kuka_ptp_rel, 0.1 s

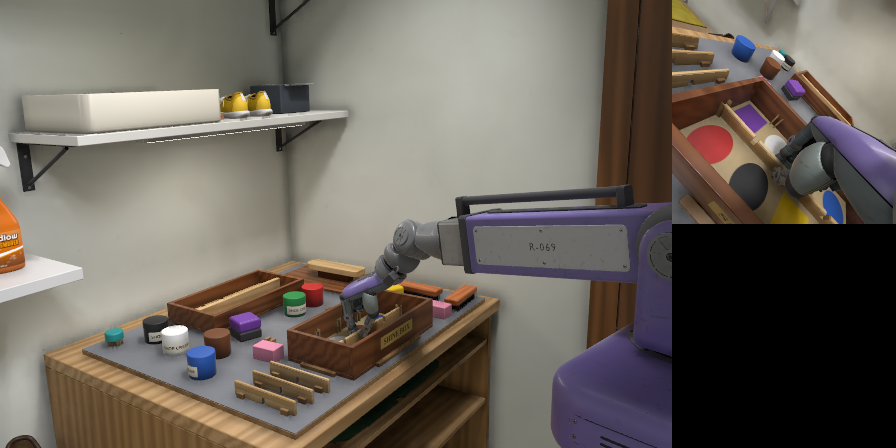R joints 5 80 39 23 -47 -38, 662 15 44, 3 0 -100, 92 39 2, 1, tips 15 40 122, 23 58 122, 8 54 124, -8 28 64, -17 31 56. Torso joints 694. Base. Camera -205 810 535, 74 -63 -22, -66 -75 -3

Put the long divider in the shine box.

GRIP(0.0)
SET_thumb({thumb_x 1.6, thumb_y -8.2, thumb_z 3.6})
SET_index({index_x -0.3, index_y 1.9, index_z 0.5})
SET_middle({middle_x 0.8, middle_y 6.9, middle_z 3.4})
